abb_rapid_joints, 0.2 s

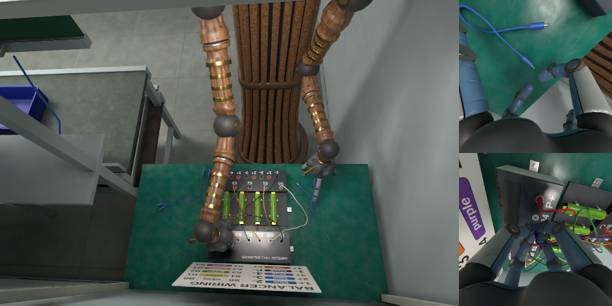R joints -12 40 30 52 -11 -91 -159, 794 -221 147, -3 15 -99, -84 54 11, 5, tips 0 -11 180, 13 0 180, -2 14 181, -13 1 180. L joints 43 -17 -34 106 -8 -89 70, 453 223 54, 5 -1 -100, -17 -99 0, 22, tips 0 21 163, 146 0 157, 0 -21 163, -145 0 159. Torso joints 623. Base. Camera 934 -63 1466, -39 -11 -92, -4 99 -10
T_ROB_R: MoveAbsJ [-12.0,40.2,30.5,51.9,-10.7,-91.4,-158.5], vmax, fine, tool0;
T_ROB_R: g_MoveTo 5.3;
T_ROB_R: Set_thumb [0.0,-11.0,179.9];
T_ROB_R: Set_index [12.9,-0.4,180.0];
T_ROB_R: Set_middle [-2.3,13.9,181.0];
T_ROB_R: Set_ring [-12.6,1.4,179.8];
T_ROB_L: MoveAbsJ [43.2,-16.7,-34.5,106.2,-8.4,-89.4,70.0], vmax, fine, tool0;
T_ROB_L: g_MoveTo 21.8;
T_ROB_L: Set_thumb [0.0,20.8,163.2];
T_ROB_L: Set_index [146.4,0.1,157.2];
T_ROB_L: Set_middle [-0.2,-20.7,163.0];
T_ROB_L: Set_ring [-144.7,-0.2,158.8];
Set_torso [623.2];
Set_base [0.0,0.0,0.0];

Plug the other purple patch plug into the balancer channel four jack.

T_ROB_R: MoveAbsJ [-12.6,40.9,31.3,49.9,-13.1,-90.2,-158.0], vmax, fine, tool0;
T_ROB_R: g_MoveTo 0.0;
T_ROB_R: Set_thumb [-2.0,4.2,171.0];
T_ROB_R: Set_index [-4.4,7.5,169.8];
T_ROB_R: Set_middle [6.5,-13.1,164.0];
T_ROB_R: Set_ring [6.4,-2.6,168.8];
T_ROB_L: MoveAbsJ [43.2,-16.7,-34.5,106.3,-8.4,-89.5,70.0], vmax, fine, tool0;
T_ROB_L: Set_thumb [0.0,20.6,163.1];
T_ROB_L: Set_index [147.2,0.2,156.5];
T_ROB_L: Set_middle [-0.3,-21.4,163.2];
T_ROB_L: Set_ring [-146.7,-0.2,156.9];
